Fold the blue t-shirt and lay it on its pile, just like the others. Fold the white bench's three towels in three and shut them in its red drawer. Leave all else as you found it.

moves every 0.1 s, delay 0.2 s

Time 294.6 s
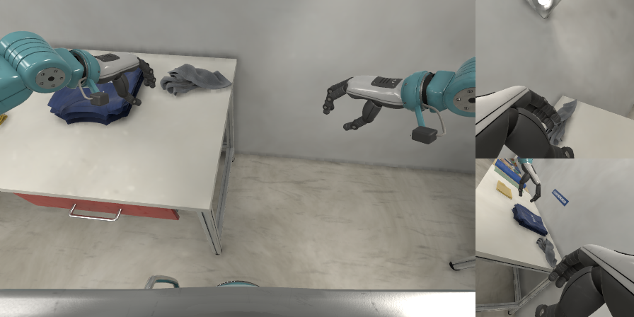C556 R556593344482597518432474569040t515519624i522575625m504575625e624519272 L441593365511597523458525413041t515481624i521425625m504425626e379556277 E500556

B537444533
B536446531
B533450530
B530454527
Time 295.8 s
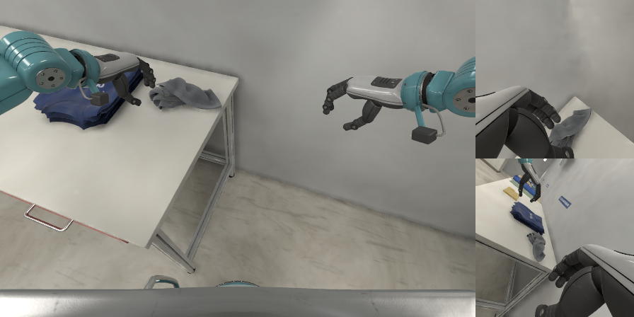C556 R556593344482597518432474569040t515519624i522575625m504575625e623519271 L441593365511597523458525413041t515481624i521425625m504425626e378556277 E500556

B507497507
B508496508
B507496508
B505497506
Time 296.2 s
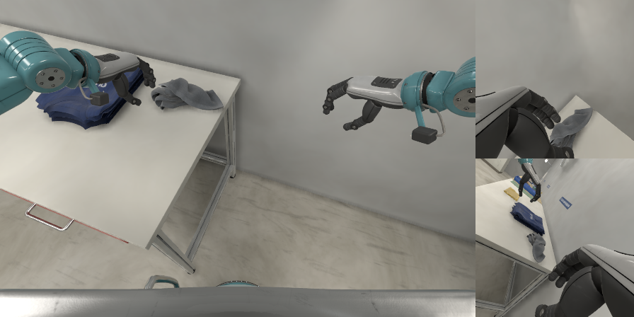C556 R556593344482597518432474569040t515519624i522575625m504575625e624519272 L441593365511597523458525413041t515481624i521425625m504425626e379556277 E500556

B503499503
hold
hold
hold
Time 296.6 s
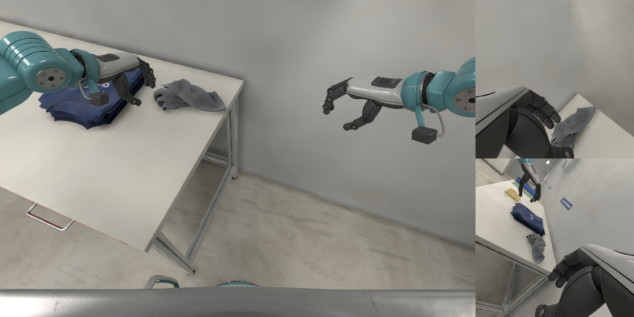C556 R556593344482597518432474569040t515519624i522575625m504575625e624519272 L441593365511597523458525413041t515481624i521425625m504425626e378556277 E500556

hold
hold
hold
hold
hold
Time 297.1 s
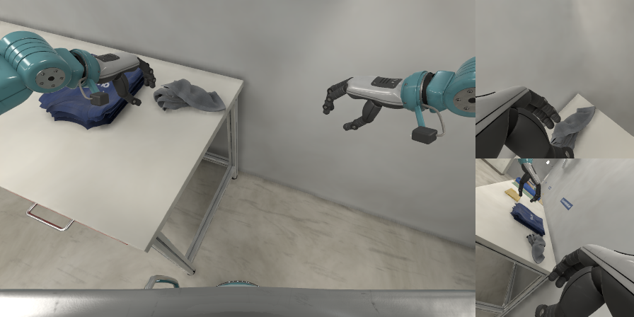C556 R556593344482597518432474569040t515519624i522575625m504575625e624519272 L441593365511597523458525413041t515481624i521425625m504425626e378556277 E500556

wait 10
R500501500 L500501500
R500506500e506521496 L500506500e501512500
R499514500e511542493 L500514500e502525500
R501522500e512553492 L501523500e503534500
R501526501e508551495 L500526501e503536500
R500527500e506547496 L499527501e502535500
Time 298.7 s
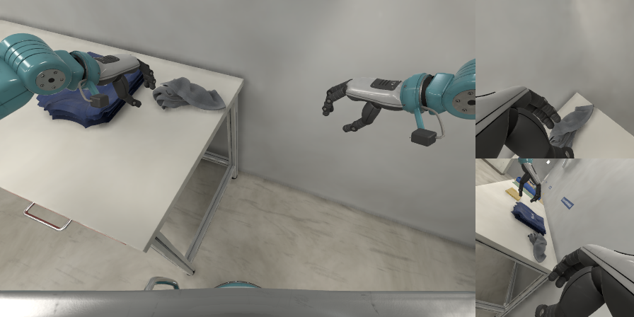C556 R556594343482597518432475569040t515519624i522575625m504575625e626524269 L441594364511597523458525413041t515481624i521425625m504425626e379557276 E500556

R499524500e504542497 L500524500e501532501
R500521500e504537497 L500521500e501530502
R501521500e503537498 L500521500e501530501
R500520500e503536498 L500520500e501530501
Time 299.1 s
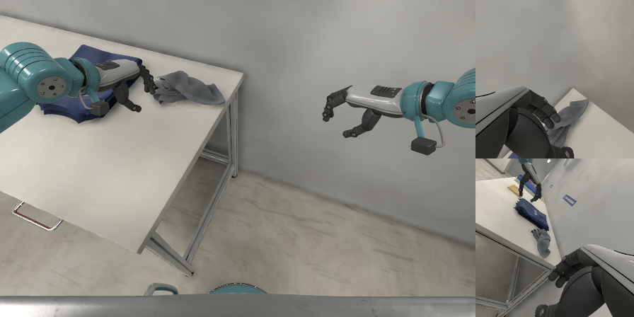C556 R556595340482597518432475569040t515519624i522575625m504575625e629535265 L441596361511597523458525413041t515481624i521425625m504425626e380562273 E500556

R500515500e503535497 L500516499e501528502
Re502527497 Le501521502
hold
hold
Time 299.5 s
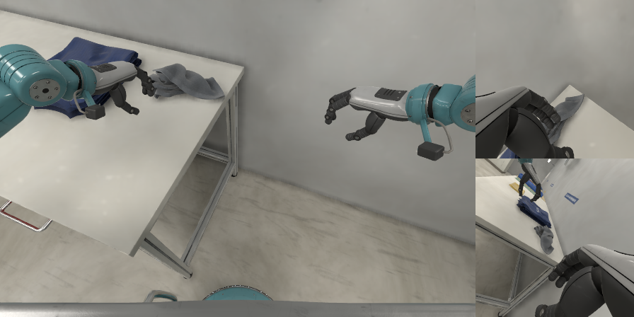C556 R556594337482597518432475569040t515519624i522575625m504575625e630541260 L441594358511597523459525413041t515481624i521425625m504425626e380566271 E500556

hold
hold
hold
Re499506500
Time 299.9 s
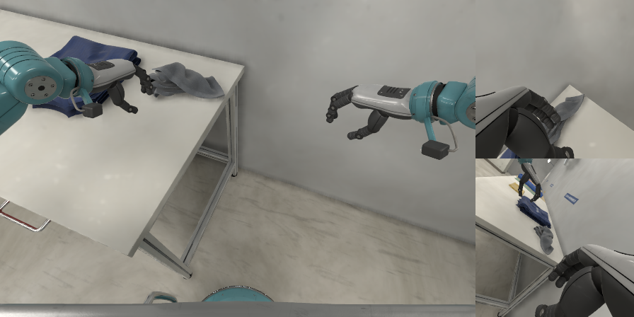C556 R556593336482597519432474569040t515519624i522575625m504575625e630543260 L441593358511597523458525413041t515481624i521425625m504425626e380567271 E500556

Re499510499
Re499515497
Re499515497
Re498515498
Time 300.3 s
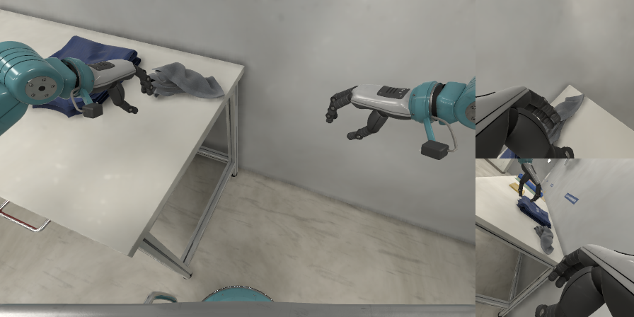C556 R556593337482597518432474569040t515519624i522575625m504575625e630547259 L441593358511597523458525413041t515481624i521425625m504425626e380567271 E500556

Re498515498
Re497517497
Re496519497
Re495521497
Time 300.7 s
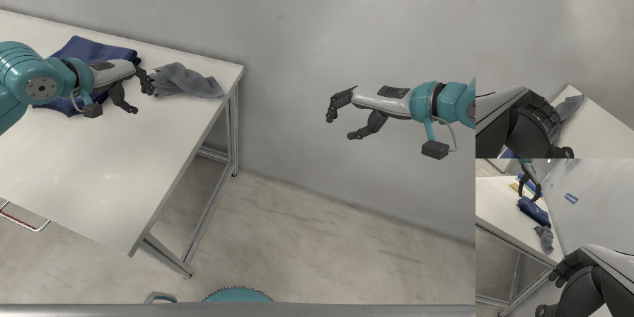C556 R556593336482597518432474569040t515519624i522575625m504575625e629554258 L441593358511597523458525413041t515481624i521425625m504425626e380567271 E500556

Re494523498
R499500500e492526498
Re489528498
Re486530498
